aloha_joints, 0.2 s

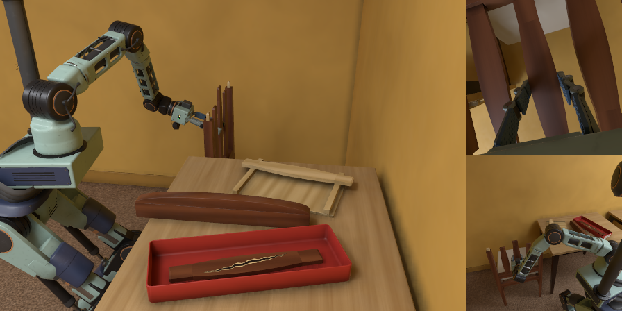R joints -63 66 11 86 -96 75 -31, 466 466 744, 92 -15 -35, 16 99 0, 54. Torso joints 240. Base. Camera 560 -1117 1376, -2 90 -43, 100 1 -2
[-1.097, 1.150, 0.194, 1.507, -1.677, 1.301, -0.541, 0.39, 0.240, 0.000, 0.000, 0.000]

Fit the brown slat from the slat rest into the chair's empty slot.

[-1.096, 1.155, 0.191, 1.503, -1.679, 1.299, -0.539, 0.33, 0.240, 0.000, 0.000, 0.000]
